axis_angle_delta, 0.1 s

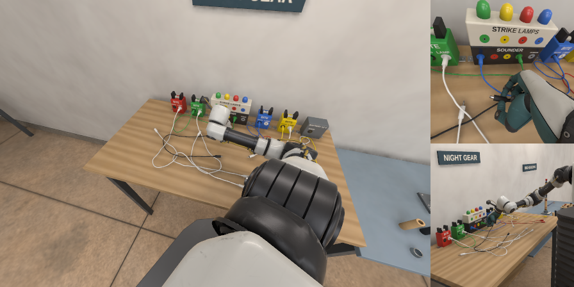R 410 -529 55, 39 13 -91, -9 -98 -18, 2, tips 18 35 105, 19 57 108, 7 45 62, -10 43 56, -22 42 51. Base. Head -51 49. Camera 55 -70 626, 39 -51 -76, -78 -62 2

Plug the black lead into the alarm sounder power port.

position: -0.5 0.2 0.4; rotation: -0.82 -0.44 0.38 0.2; gripper: 0.0; thumb: 0.0 0.3 -0.2; index: 0.0 -0.5 -0.3; middle: 0.0 0.0 0.0; ring: 0.0 0.0 -0.1; little: 0.0 0.0 0.0
base: 0.0 0.0 0.0
